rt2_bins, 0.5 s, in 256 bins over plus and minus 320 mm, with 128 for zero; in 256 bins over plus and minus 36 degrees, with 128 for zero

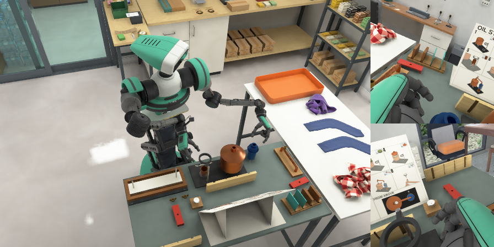R 406 -12 166, 55 45 -70, 62 -78 -1, 43, tips 15 6 125, 14 86 125, 6 43 74, -10 40 64, -22 40 57. L 469 391 150, 31 -75 -58, -93 -37 0, 40, tips 15 -9 125, 15 -85 126, 6 -43 74, -10 -40 66, -22 -39 60. Base. Camera 1293 -584 1466, -61 35 -71, 49 87 1

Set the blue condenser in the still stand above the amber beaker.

0 163 122 144 128 129 169 140 128 128 128 128 128 128 128 128 128 128 128 129 128 128 128 128 128 128 128 128 128 146 128 128 128 128 128 128 128 128 128 128 128 128 128 128 128 128 128 128
